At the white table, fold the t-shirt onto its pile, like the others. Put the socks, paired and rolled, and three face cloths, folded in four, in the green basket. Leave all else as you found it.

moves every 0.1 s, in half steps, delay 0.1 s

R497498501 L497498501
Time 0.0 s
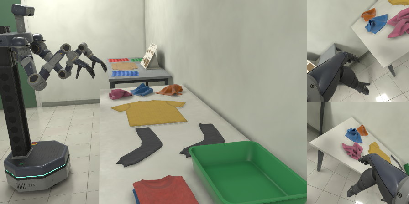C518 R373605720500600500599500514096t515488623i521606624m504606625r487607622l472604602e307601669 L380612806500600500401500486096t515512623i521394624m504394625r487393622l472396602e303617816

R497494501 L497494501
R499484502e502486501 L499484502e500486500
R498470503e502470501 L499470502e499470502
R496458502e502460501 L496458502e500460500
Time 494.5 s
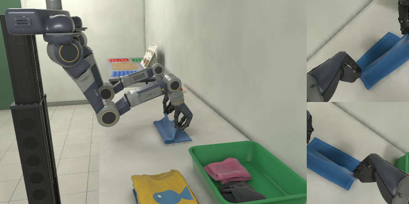C518 R526626539467594510593530523000t516542625i521554627m504552626r487548621l472549609e448596504 L516627590470595489405470495000t509462624i517447626m504447625r488453621l472451609e433597588

R494498498
hold
hold
R502502501 L501500498
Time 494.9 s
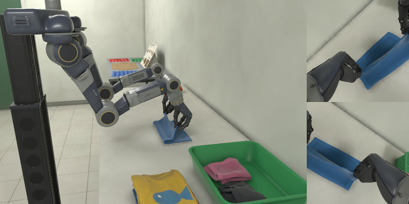C518 R525626538468594510593530522000t516542625i521554627m504552626r487548621l472549609e448596504 L515626589471595489405470495000t509462624i517447626m504447625r488453621l472451609e433597588

L499500497
R497500501 L499500497
hold
hold
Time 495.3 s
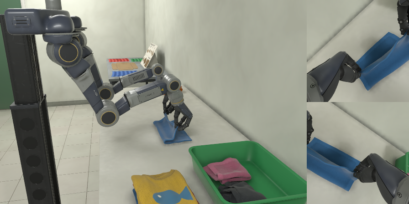C518 R526626539468594510593530522000t516542625i521554627m504552626r487548621l472549609e448596504 L516627589471595489405470495000t509462624i517447626m504447625r488453621l472451609e433597588

hold
R513510506498496506500 L503512507498496506500
R529522511497494512500 L510524514497494512500
R534526514496494514500 L515528517498492515500
R532528513496494514500 L515528514498492515500
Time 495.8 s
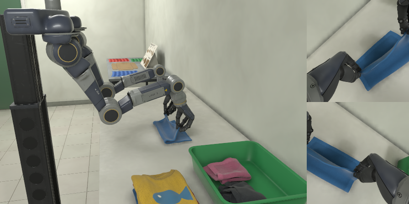C518 R528628540464593509591533524000t516542625i521554627m504552626r487548621l472549609e453593506 L516629590468594487406467494000t509462624i517447626m504447625r488453621l472451609e436596589

R522526510497496508500 L506526509499494509500
R513526506 L498524506
R510526504 L497524505
R510526504 L498522503
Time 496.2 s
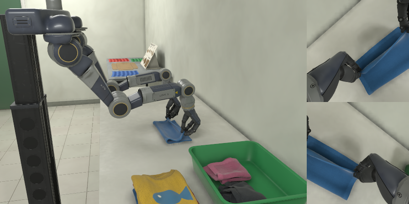C518 R534634542456590505587541526000t516542625i521554627m504552626r487548621l472549609e460588508 L519635593460590484409459490000t509462624i517447626m504448625r488453621l472451609e439593589

R506516502 L499514502
R503504499
hold
hold
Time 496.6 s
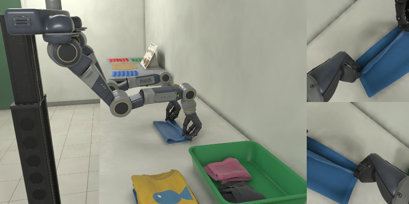C518 R536639543456590505587541526000t516542625i521554627m504552626r487548621l472549609e462587508 L519639593461591484409459490000t509462624i517447626m504448625r488453621l472451609e439594590

hold
hold
R497498498 L497498501
R497496498 L497496501
R496496500
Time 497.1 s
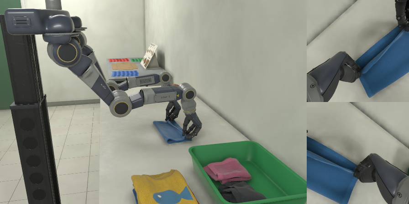C518 R536639543457590505588541526000t516542625i521554627m504552626r487548621l472549609e461587508 L519639593461591485409459490000t509462624i517447626m504448625r488453621l472451609e439594590

hold
hold
hold
Rt501523490i498483494m501494497r500502501l499502500 L500498500t508476491i503516494m500504498r499498501l499498500
R501498498t500506496i500498498m500505499r500510501l498508501 L501498498t507493497i503502499m500494500r499488502l498492501
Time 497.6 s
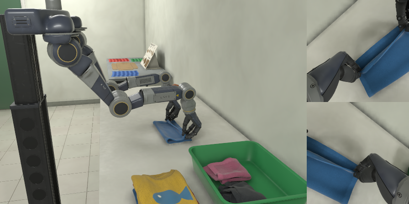C518 R535639543457590505588541526000t516542625i521554627m504552626r487548621l472549609e461587508 L519639593461591485409459490000t509462624i517447626m504448625r488453621l472451609e439594590

R501496498t499485499i501514500m500516500r499519501l499519501 L503496499t505512500i501485501m500487500r499477501l498480501
R501496498t500479500i501521499m500521500r500519500l500521500 Lt503519500i500479500m500483500r499477500l500479500
R500496500t500478500i500521497m500518500r501512499 L501498498t503522501i499479499m500484501r501485499
R500496500t500488500i500511498m500509499r501510499l501508499 L503498499501502498500t500511500i499489498r501493499l501492499
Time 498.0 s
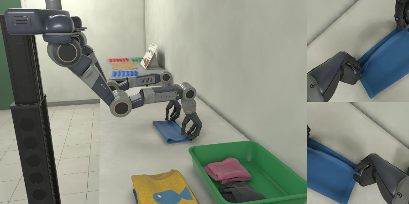C518 R536638543457590505588541526019t515531624i521564627m504566626r486564622l471566610e462587508 L520638594461591485409459490019t515470624i521436627m504436625r486432623l470433610e440593590

R500492500500500493500t500496500i500503500m500503500l501506499 L504496500503502492500t500503500i499496499l501494499
R503490499502500485500 L506494502504500486500
R500488500504500483500t500501500 L506496502505500482500i500501500l501498500
R501488498502500482500m500499500 L509496501505502482500
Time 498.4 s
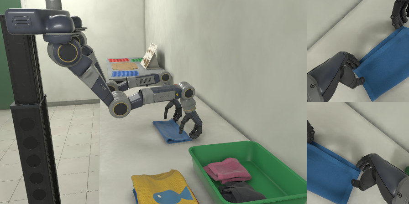C518 R537637543462592506590536526041t515519624i521575625m504575625r487574621l472576609e460588507 L521638594466593487407464490040t515481624i521425625m504426626r487425622l472424609e438594589

R503488499503498481500 L509496501505502482500
R503490499502498482500 L508496503505500484500
R500494500 L502498501504500490500
R498498499502500497500
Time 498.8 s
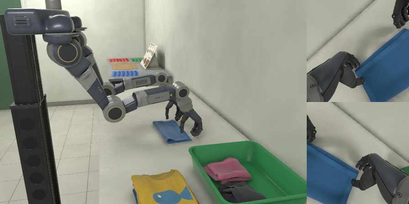C518 R538635543475597507593522528039t515520624i521574625m504574625r487574621l472577609e455592506 L524638595478597490403477489039t515481624i521426625m504426626r487425622l472423609e434597589

R498498499e497498508
R498498499500500500500
hold
Rt500502500i500497500m500498500r500498500l500497500 L500498500t500496500i500503500m500505500r500504500l500504500
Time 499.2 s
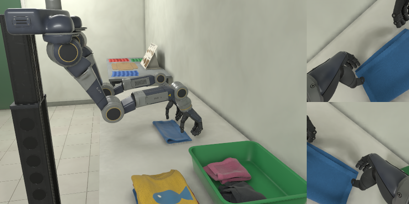C518 R539635543476597508594521528039t515520624i521574625m504574625r487574621l472577609e454592506 L524638595480598491403479490039t515481624i521426625m504426626r487425622l472423609e433597589

R494490501500494500500t500506500 L500490504501502498500t500495500i500504500r500505500
R493480503501486498500t500502500i500498500 L496480510499504497500i500504500l500504500
R493476507502482497500t500508499i500496499m500497499 L494474513499506497500t500496499i500501500r500502500
R490476512502482497500t499498500i501500500m500499500 L494474517501508498500t500489498i500505499m500503499
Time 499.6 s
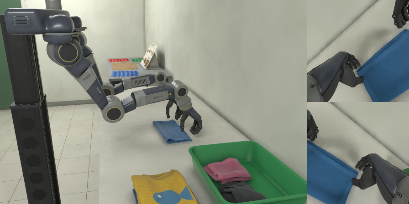C518 R538633544476597507592520533033t516523624i521572625m504572625r487573621l472574609e454592506 L524636596481598491402480491031t515476624i521430625m504431626r487430622l472427609e433597589

R486476517500480496500i500501500 L494474520502508497500t500498500i500501500m500501500
R483476523500476496500 L491472525500508496500t500494499i500504499m500502499
R479480525502474497500m500501500 L486474529499510497500t500506501i500498501m500498500
R477484528503474495500 L487476532500510496500t500505501
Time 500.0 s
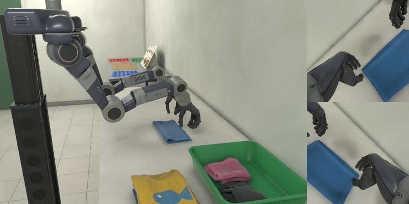C518 R536628547478598504586517547034t515522624i521571625m504571625r487573621l472574609e454592507 L523630601483598493402482497023t515470624i521433625m504433625r487430622l472428609e433597591

R478486531503472495500 L485478535500510496500
R475488532502470497500 L481480538500510496500
R475490536502470497500 L480482539500510496500
R474494538503470495500 L479484541502510497500
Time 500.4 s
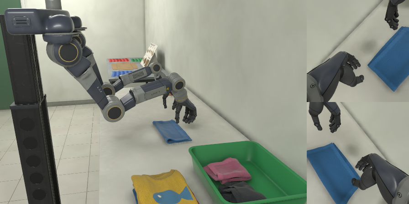C518 R532625553481598502577514563035t515522624i521572625m504572625r487573621l472574609e454592507 L520626607485599494401485504029t515475624i521431626m504431625r487430622l472428609e432597593

R474498538503470495500 L476484542502512497500
R474500538503470495500 L474486540500512496500
R474500538503468495500 L473490542500512496500
R474502538503468495500 L473492542500512496500
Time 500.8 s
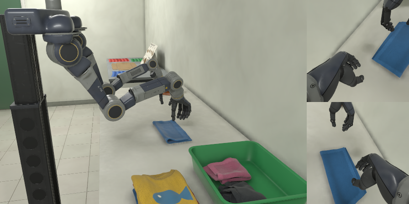C518 R526624563485599499558510581035t515522624i521572625m504572625r487573621l472574609e454592508 L515622618488599496402489513029t515475624i521431626m504431625r487430622l472428609e431597596

R474504538503468495500 L471492541500510496500
R475506539504468493500 L471494541500510496500
R475510536503468495500 L470496540500512496500
R476512534503470495500 L469496537500512496500
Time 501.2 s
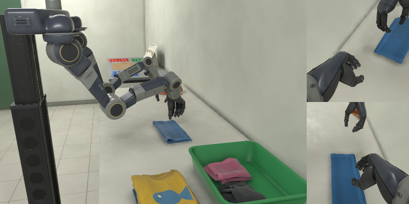C518 R521625572490599498536505593035t515522624i521572625m504572625r487573621l472574609e454590510 L509621628492600497403493522029t515475624i521431626m504431625r487430622l472428609e430597599

R479512534503472495500 L469496537500510496500
R480514532503472495500 L470498536502510497500
R481516530503472495500 L472498532502510497500
R482516529503472495500 L472500529500510496500
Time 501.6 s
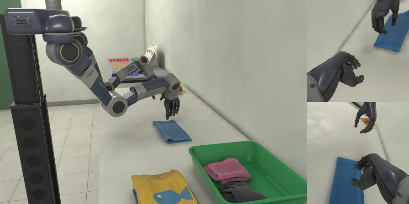C518 R516629580494600498514503599035t515522624i521572625m504572625r487573621l472574609e456588512 L503620637495600499405496530029t515475624i521431626m504431625r487430622l472428609e428597602

R484516525502474497500 L472500529500508496500
R485516524502478497500 L471500527501508498500
R487516520503480495500 L473500523501508498500
R488516519502480497500 L475500520500508496500
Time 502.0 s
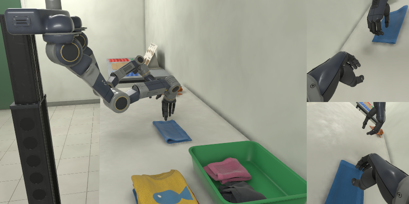C518 R513633586497600498494501600035t515522624i521572625m504572625r487573621l472574609e458585515 L497621644498600499407498537029t515475624i521431626m504431625r487430622l472428609e427597605

R490514515502482497500 L479500518500506496500
R492512512502486497500 L481500514501506498500
R494506506501492498500 L488498507
L496498500
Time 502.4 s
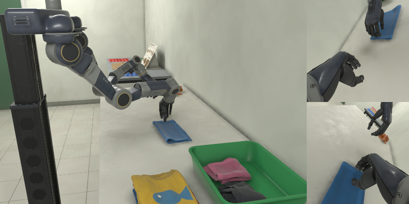C518 R511636590500600500481500598035t515522624i521572625m504572625r487573621l472574609e460583518 L493621648500600500409501541029t515475624i521431626m504431625r487430622l472428609e426597607

hold
hold
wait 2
R499500497
hold
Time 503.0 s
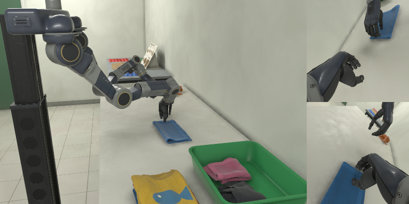C518 R511637591500600500479500598035t515522624i521572625m504572625r487573621l472574609e460582518 L492621649500600500409500542029t515475624i521431626m504431625r487430622l472428609e426597607

hold
L499498497
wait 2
R499506497500498500500
R499516497
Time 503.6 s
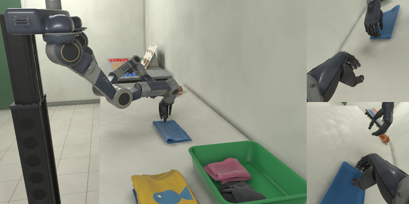C518 R511637591500600500479500598035t515522624i521572625m504572625r487573621l472574609e460582518 L492621649500600500409500542029t515475624i521431626m504431625r487430622l472428609e426597607

R499518497
R499518497
hold
R497502498
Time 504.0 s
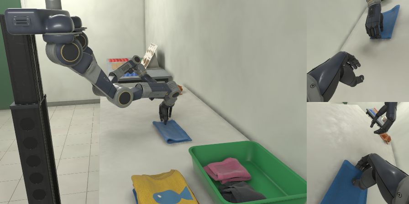C518 R511640591500600499478501598035t515522624i521572625m504572625r487573621l472574609e461581518 L493621649500600500409500542029t515475624i521431626m504431625r487430622l472428609e426597607

hold
hold
hold
R498502496
R498504496
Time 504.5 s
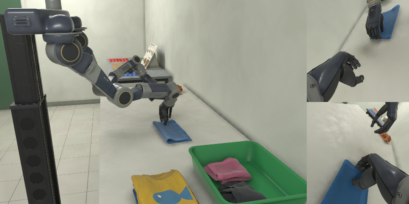C518 R511641591500600500478500598035t515522624i521572625m504572625r487573621l472574609e461581518 L492621649500600500409500542029t515475624i521431626m504431625r487430622l472428609e426597607

R498506499
R498506499t501500500
R498506496
hold
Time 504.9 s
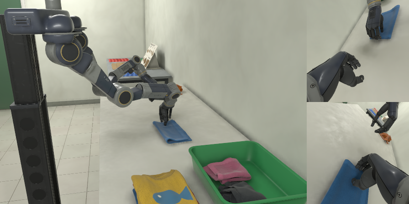C518 R511642591500600500478500598035t515521624i521571625m504571625r487572621l472574609e461581519 L492621648500600500409500542029t515475624i521431626m504431625r487430622l472428609e426597607

Rt501501501i501501501m500501501
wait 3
Ri500501500
hold
Rt500506500i500495500m500496501r500496500l500495500
Rt500507499m500495500l500494500
R496506495i500494500m500495500r500496500l500495500
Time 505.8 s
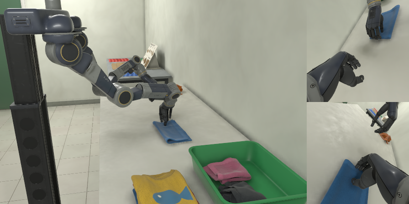C518 R512642591500600500479500598033t515523625i521571626m504571625r487572621l472573609e461581519 L492621648500600500409500542029t515475624i521431626m504431625r487430622l472428609e426597607

R497506493t500506500i500494500m500494500r500496500l500495500
R498506492t500504500i500494500r500496500l500495500
R496506491t500504500i500494500m500495500r500496500l500495500
Rt500506500i500493500m500495500r500496500l500495500
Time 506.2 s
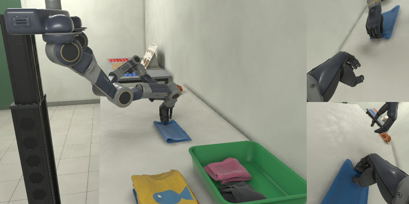C518 R512642591500600500479500598019t515529625i521563626m504564625r487566621l472566609e461581518 L492621649500600500409500542029t515475624i521431626m504431625r487430622l472428609e426597607

R497506493i500493500m500495500r500496500l500495500
R497506493t500506500i500493500m500495500r500496500l500495500
R498506492t500507499i500492499m500495500r500496500l500495500
Rt500508499i499491498m500495500r500496500l501495500
